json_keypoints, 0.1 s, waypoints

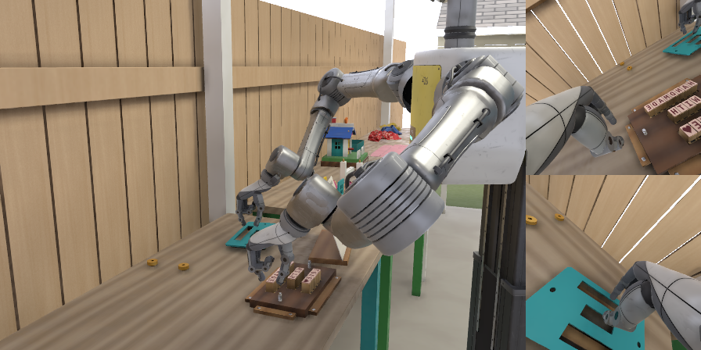R 544 -409 57, 0 0 -100, 97 -25 0, 13, tips 15 30 134, 16 71 136, 7 47 80, -11 44 71. L 467 122 99, -3 -14 -99, -93 37 -3, 13, tips 15 -30 134, 16 -72 136, 6 -47 80, -11 -43 72. Base. Camera 448 1145 543, 3 -98 -21, -100 -3 -1
{"right": {"points": [543.8, -409.0, 176.6, 527.7, -405.2, 56.7, 559.4, -413.3, 56.6], "thumb": [15.3, 30.5, 134.0], "index": [16.4, 71.4, 136.0], "middle": [6.7, 47.4, 79.8], "ring": [-10.8, 43.5, 70.9]}, "left": {"points": [470.6, 138.9, 217.9, 451.8, 128.7, 98.7, 482.9, 116.2, 99.6], "thumb": [15.1, -29.8, 134.2], "index": [16.2, -72.4, 135.9], "middle": [6.4, -46.6, 79.9], "ring": [-10.7, -43.5, 71.6]}, "base": [0.0, 0.0, 0.000]}

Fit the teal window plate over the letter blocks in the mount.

{"right": {"points": [543.9, -408.9, 172.6, 527.6, -405.2, 52.7, 559.5, -413.4, 52.6], "thumb": [14.7, 30.2, 133.2], "index": [16.3, 71.2, 135.9], "middle": [6.4, 46.5, 79.3], "ring": [-10.8, 43.4, 70.2]}, "left": {"points": [472.2, 139.9, 217.7, 453.1, 128.7, 98.6, 483.9, 116.4, 99.4], "thumb": [15.7, -29.1, 134.2], "index": [16.0, -71.9, 135.8], "middle": [7.2, -46.2, 79.7], "ring": [-10.8, -44.0, 70.9]}, "base": [0.1, -0.1, 0.000]}
